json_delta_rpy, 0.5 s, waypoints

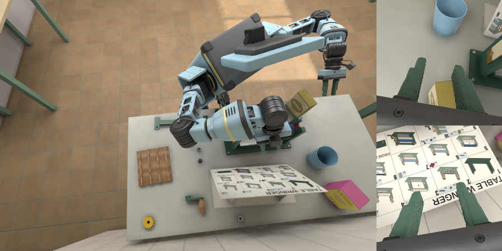R 499 -237 1265, 40 4 -92, 47 85 24, 45. L 479 283 1126, 66 -38 -64, -50 -87 0, 36. Base. Camera 473 -591 1962, -31 21 -93, 59 81 -2

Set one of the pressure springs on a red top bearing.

{"right": {"position": {"x": 37.4, "y": -134.3, "z": -14.8}, "rotation": {"roll": 5.8, "pitch": -15.6, "yaw": 29.9}}, "left": {"position": {"x": 0.2, "y": -0.2, "z": 0.3}, "rotation": {"roll": 0.1, "pitch": 0.1, "yaw": 0.0}}, "base": {"forward": 0.0, "left": -0.1, "turn_left": 0.0}}
